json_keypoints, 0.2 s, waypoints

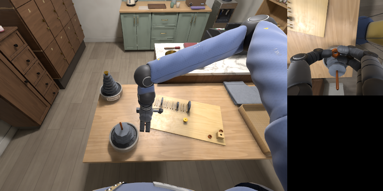R 504 -15 1022, 1 0 -100, -99 10 -1, 13, tips 0 -20 158, 15 15 160, -15 16 160. Base. Head 0 50. Camera 135 -4 1725, 64 0 -77, 0 -100 0
{"arm": {"points": [503.8, -15.2, 1141.7, 520.7, -17.0, 1021.8, 488.2, -13.8, 1021.6], "thumb": [0.0, -19.7, 158.1], "index": [15.2, 15.0, 159.8], "middle": [-15.2, 16.1, 160.3]}, "base": [0.0, 0.0, 0.000], "head": [0.001, 0.872]}

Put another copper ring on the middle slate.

{"arm": {"points": [501.2, 42.1, 1168.6, 511.8, 42.5, 1048.7, 491.8, 41.5, 1048.6], "thumb": [0.0, -16.0, 156.9], "index": [15.2, 12.2, 158.5], "middle": [-15.2, 12.2, 158.6]}, "base": [0.1, -0.1, 0.000]}
